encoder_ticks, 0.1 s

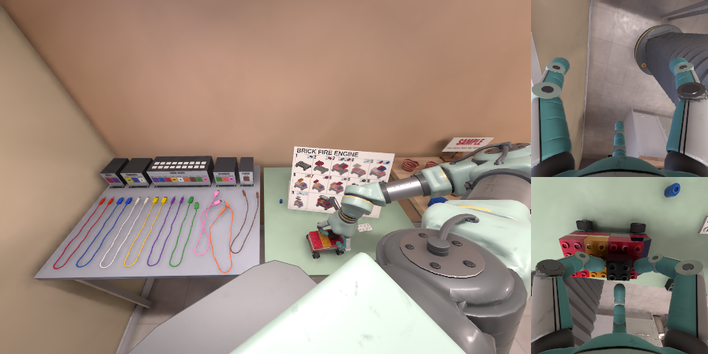R joints 61 90 -107 131 -143 66 -7, 226 -425 88, 1 0 -100, -77 -64 -1, 43, tips 0 -31 132, 25 15 132, -24 14 132. L joints 128 86 -94 130 -127 150 -88, 270 408 429, 0 0 -100, 25 -97 0, 142, tips 0 82 147, 71 -41 147, -71 -41 147. Torso joints 466. Base. Head -31 45. Camera 93 -42 724, 60 -36 -71, -51 -86 0
2745,3076,828,3534,426,2797,1969,43,0,-31,132,25,15,132,-24,14,132,3509,3028,975,3531,606,3757,1048,142,0,82,147,71,-41,147,-71,-41,147,466,0,0,2048,1696,2561

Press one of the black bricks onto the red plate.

2749,3083,834,3541,431,2806,1961,44,0,-30,133,25,15,132,-26,15,133,3509,3029,975,3531,606,3757,1048,142,0,82,147,71,-41,147,-71,-41,147,466,0,0,2048,1695,2561
